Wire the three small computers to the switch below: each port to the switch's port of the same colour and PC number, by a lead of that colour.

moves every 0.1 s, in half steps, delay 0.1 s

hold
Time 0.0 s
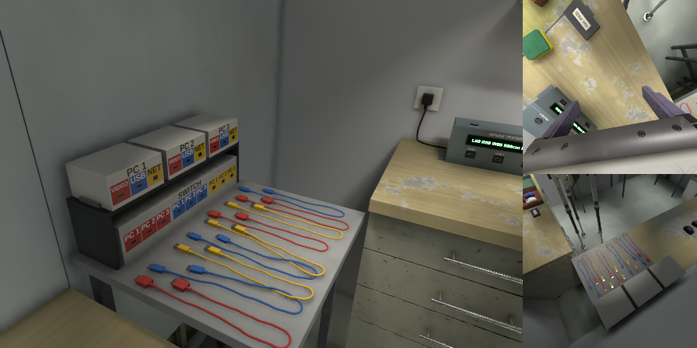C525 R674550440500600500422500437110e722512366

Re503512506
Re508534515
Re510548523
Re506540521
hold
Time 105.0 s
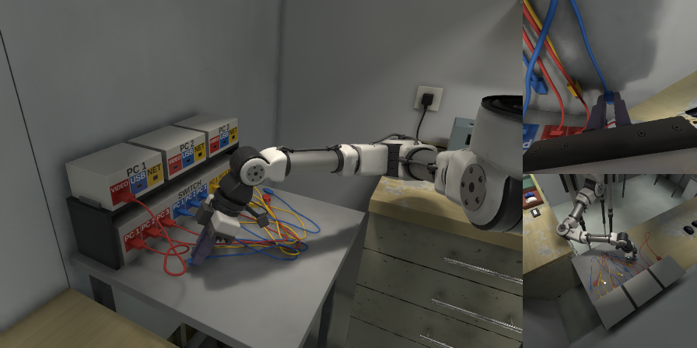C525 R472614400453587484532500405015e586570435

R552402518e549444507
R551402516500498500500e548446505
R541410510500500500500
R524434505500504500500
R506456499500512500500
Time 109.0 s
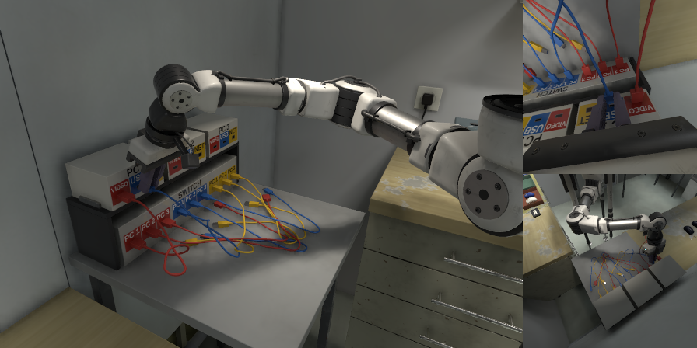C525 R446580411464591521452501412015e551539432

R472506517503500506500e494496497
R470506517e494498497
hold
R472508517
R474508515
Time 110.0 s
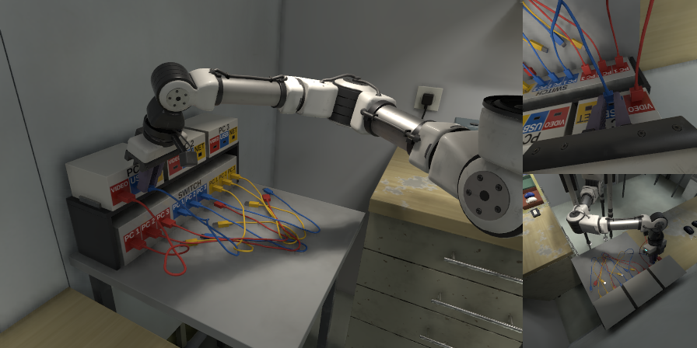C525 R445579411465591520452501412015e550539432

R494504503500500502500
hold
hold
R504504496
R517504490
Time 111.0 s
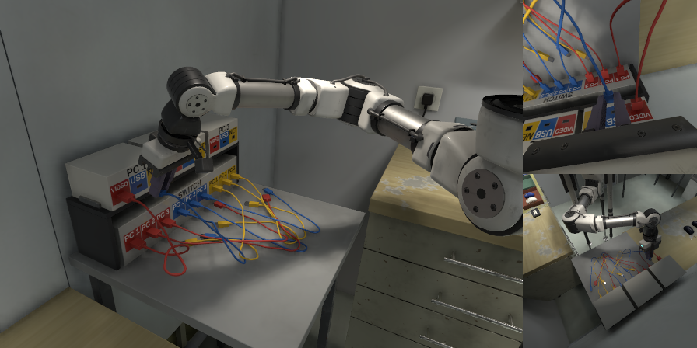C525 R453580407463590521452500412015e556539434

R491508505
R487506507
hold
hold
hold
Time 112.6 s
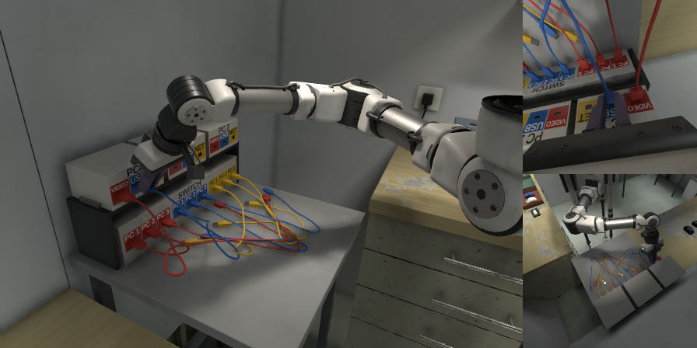C525 R445580411452584526452500412015e555540434

R481504512
R476506514504500504500
R476506514
R483506512
hold
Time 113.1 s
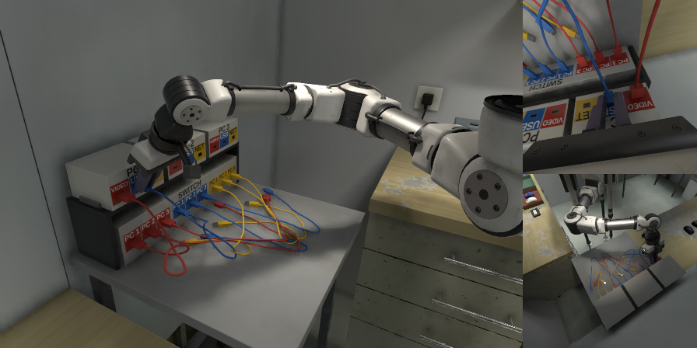C525 R443580412452584527452501412015e553541433

R485506510
R489504507502500504500
R496502504500500502500
R500502502500500500500
R502500500
R502500498
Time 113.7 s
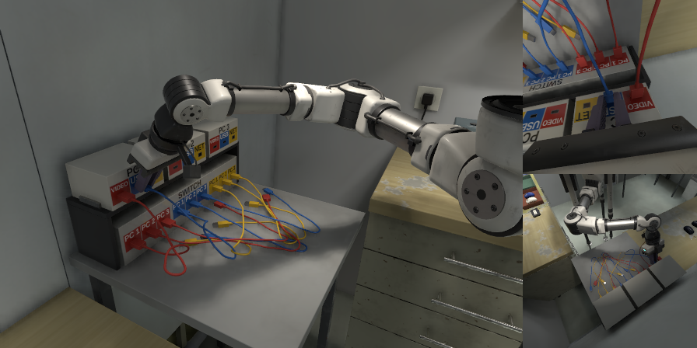C525 R443580412452584527452501412015e554541434

hold
hold
R498500502
R494500503498500498512e494492497
hold
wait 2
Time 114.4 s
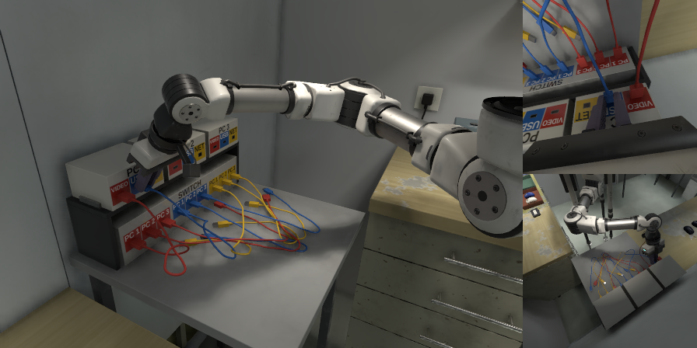C525 R443580412453584526452501412015e553540433

hold
hold
R502498500
R511490495
R523480488
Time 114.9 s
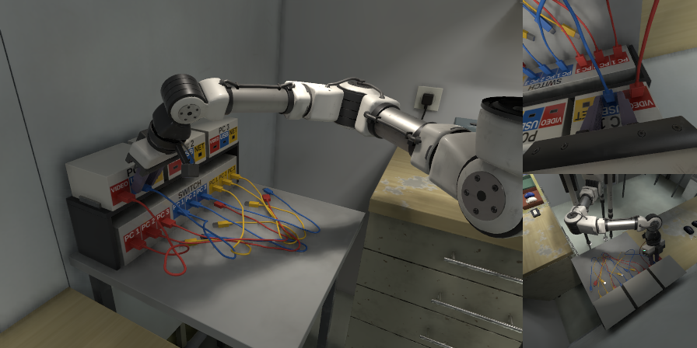C525 R443579413453584526452501412027e553540433

R544468483500498500500
R562462487500492500473
R576472502500480500500e580492519
R586488519500468498500
R591498532498462496500
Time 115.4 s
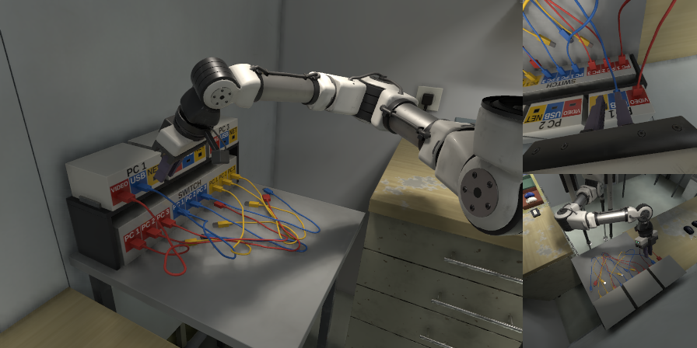C525 R457572411450584522461501408011e564538436

R593502536498460496500
R593502536498458496500
R593502536498458496500e611530494
R593502536498460496500e604530485
R591502534500460498500e592532482
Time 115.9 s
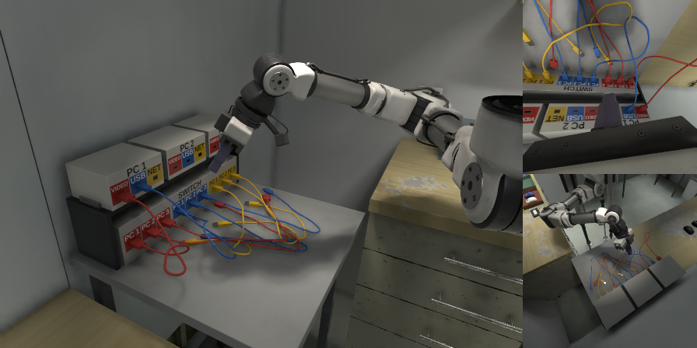C525 R481573420449586503496501400000e594545438

R583504529500464498500e575532480
R570508526500468496500e558528482
R538508518500480498500
R513518507500490498500
R500516500
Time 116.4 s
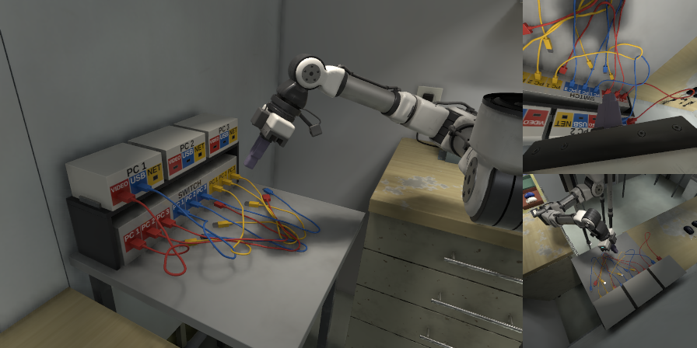C525 R497574427451586490521501402000e612553434

hold
hold
R500500500
R498502502
R492510503500498500500
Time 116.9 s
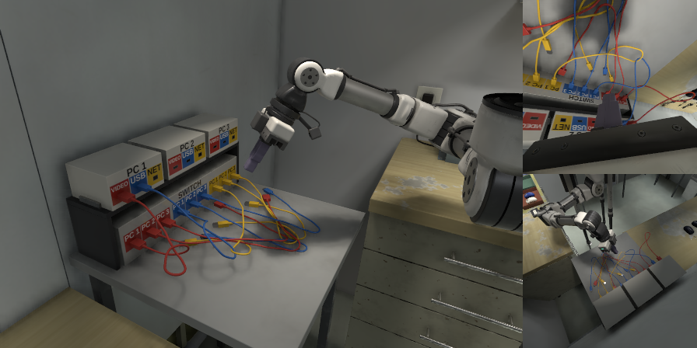C525 R497576427452587490522501402000e611554434

R481522506500494500500
R467544505498492500500
R456566501498494500500e467530507
R450580495500496500500e461532506
R451586491e459534504
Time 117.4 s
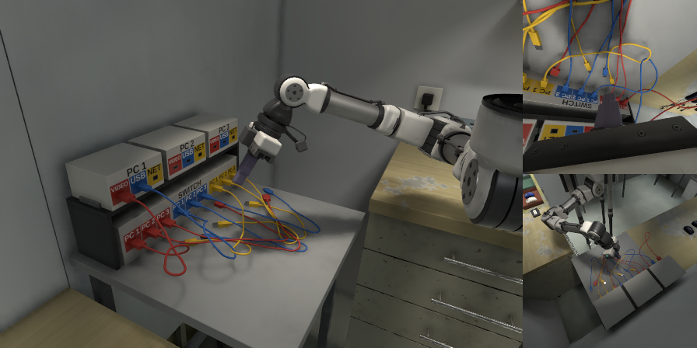C525 R490586428452587486526500404000e606558435

R451588487e462540500
R451588485e462542498
R453584487e460538498
R457576489
R465562490
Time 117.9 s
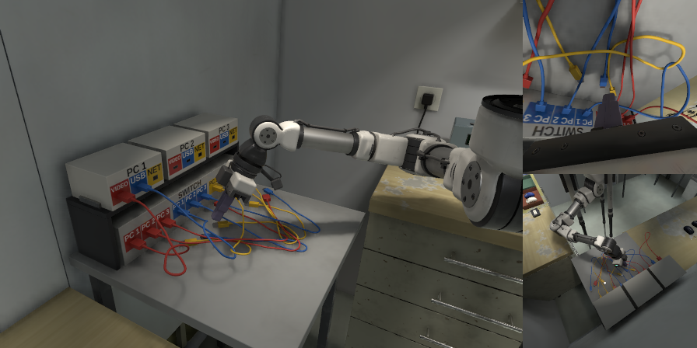C525 R477608424452587487527500404000e596568435

R473546491
R473526491
R467508490
R467500488
R473498489500500500525
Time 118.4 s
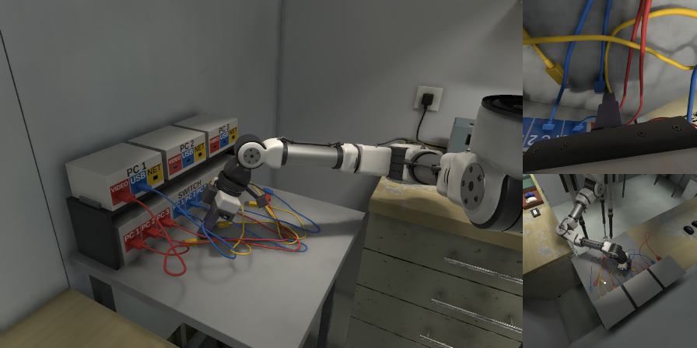C525 R469617422452587487527500404000e588573434

R485500494
R494500499
hold
hold
hold
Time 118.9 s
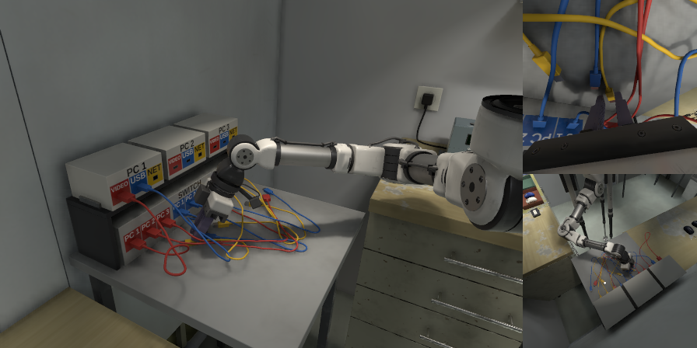C525 R466616420452587487527500404025e584573434

hold
hold
R498506500
R494512499
R492518497
R492516497e492500499
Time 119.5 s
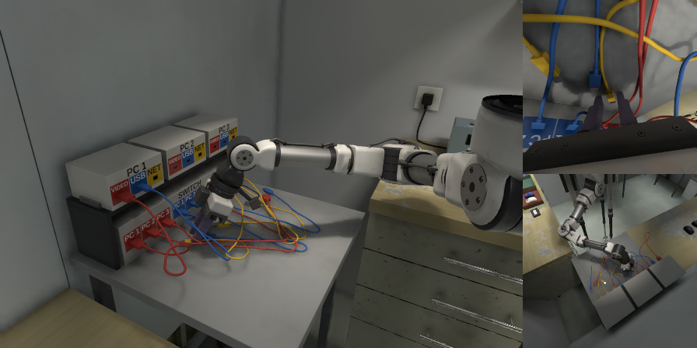C525 R466618420452587487527500404025e584574434

R494510499
hold
hold
R500500500500498500475
hold
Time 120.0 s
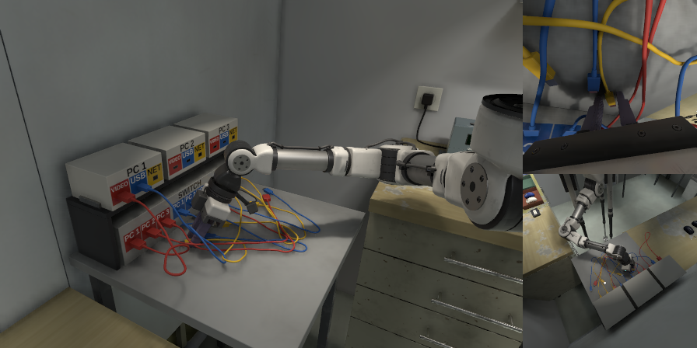C525 R465620420452587487527500404025e583574434

R500500500500500500500
hold
hold
hold
hold
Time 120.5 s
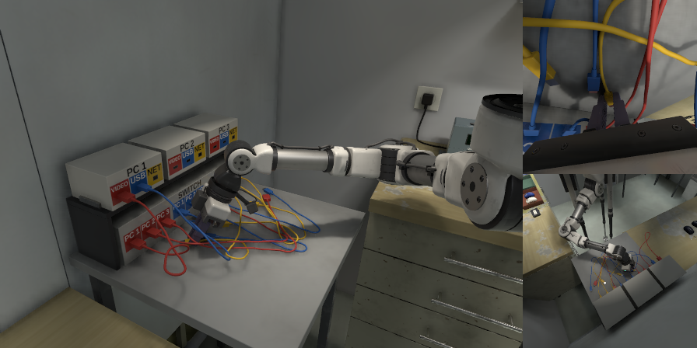C525 R465620420452587487528500404013e583574434

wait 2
R508488501
R520478504
R541474508
R557474510
R563466513
R561454513e558478500
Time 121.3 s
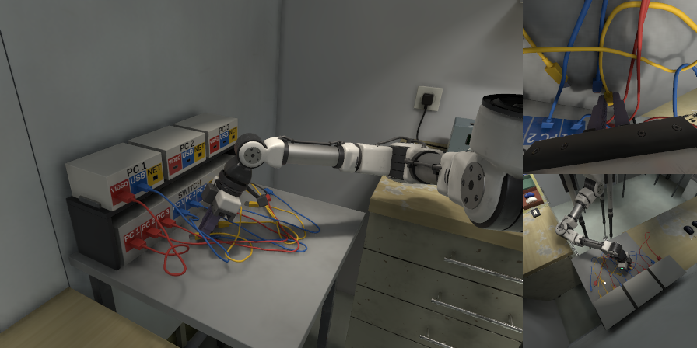C525 R472615422452587487527500404013e590572434

R557432512e554466502
R555412514e548456503
R553402512e542450503
R547406509e540456500
R528424501500504500500e524464501
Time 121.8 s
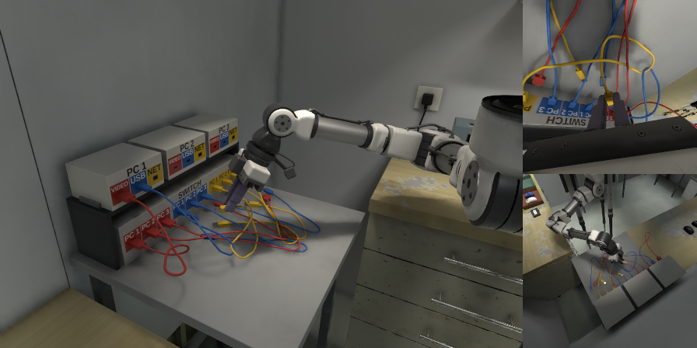C525 R485599425452587487527500404013e604564434

R511448491500510500500e508470503
R494468483500522500500
R484478482500532500500
R476484479500538500500
R473488475500538500500
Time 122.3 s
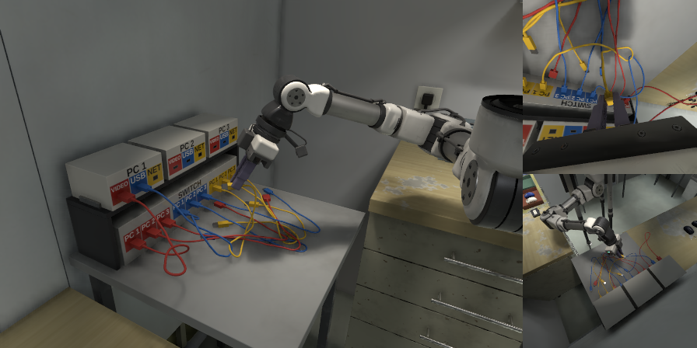C525 R490584423451587492517501401013e605556435

R469492470500538500500e459470512
R467494472500540500500e451466511
R465494474500540500500e442470512
R464494478500538502500
R464498484500538500500
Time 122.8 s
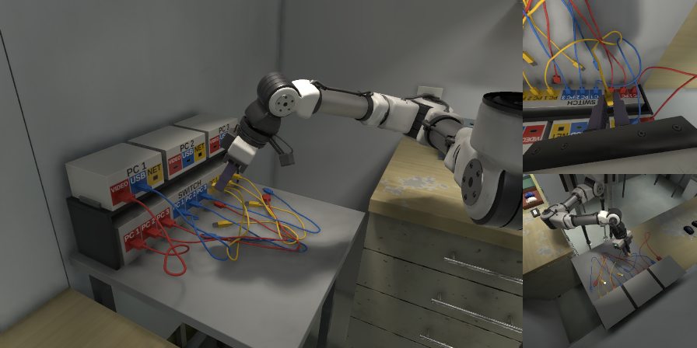C525 R481581416452587511479501402013e594548438

R461494490500538500500
R456498493500528500500
R448500498500518500500e440484500
R441504510e440490496
R436506519e444496494
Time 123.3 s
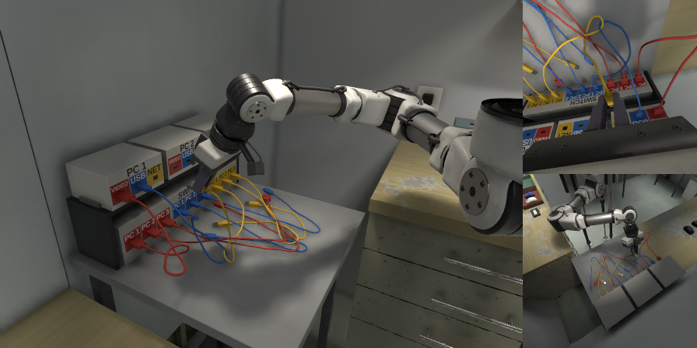C525 R472581413456587523455501411013e577544438

R445508522e462506496
R462502520e470498495
R481500510
hold
hold
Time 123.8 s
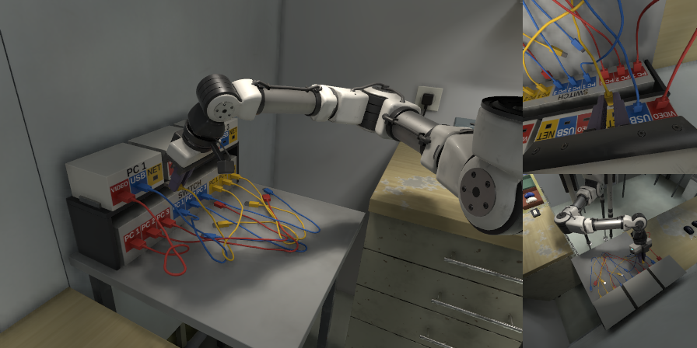C525 R459582418457587524453501412013e567543437

hold
hold
R491496505498502500500
R483492510
R479490512498500500500
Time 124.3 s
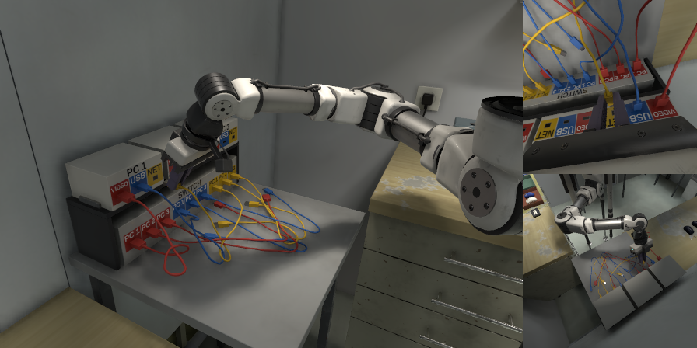C525 R457581418457587524452500412013e567543437

R481494512
R483496508
R485500506
R487500507
R489500509
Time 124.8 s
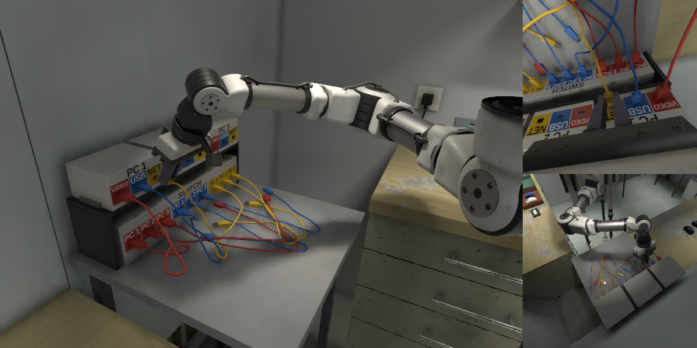C525 R453580420457587523452500412013e563543436

R487500509
R487502509502500502500
R485502508
R485504508
R481504510502500504500
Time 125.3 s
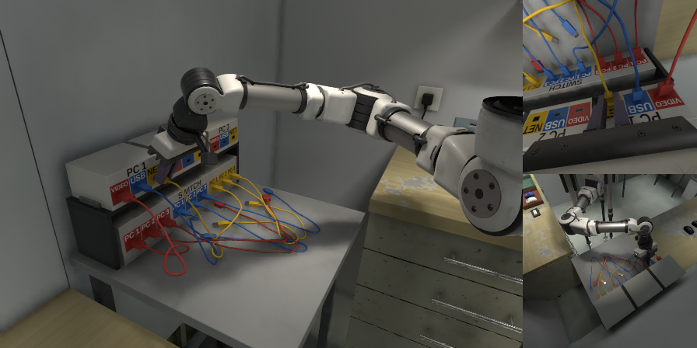C525 R450580422457587523452500412013e561543436

R479504512
R483506512
Re498498500
R483506512
hold
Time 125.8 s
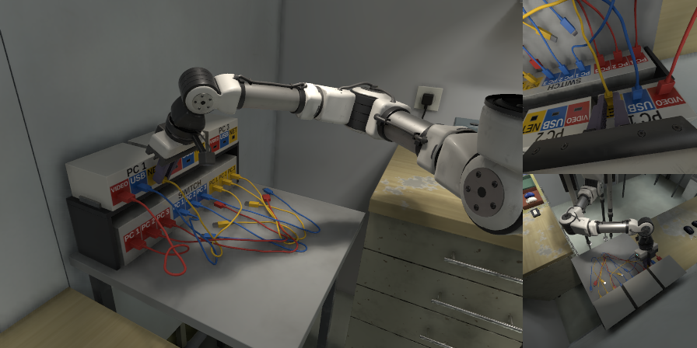C525 R450580422456587523452500412013e560543436

R489504509
R494502503502500502500
R498500502500500500500
R502500500
hold
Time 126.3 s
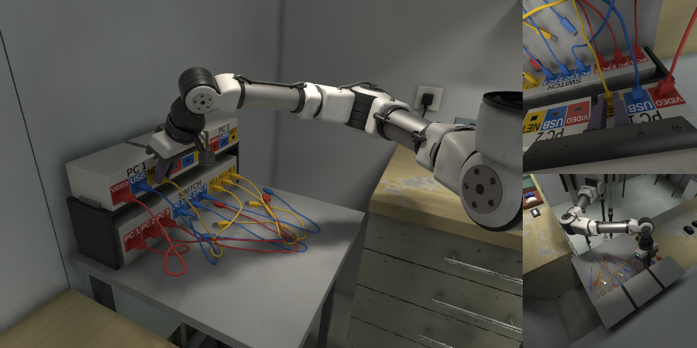C525 R450580422457587523452500412013e560543436

hold
R498500502
R494500503500502500512
hold
R493500505500500500500
hold
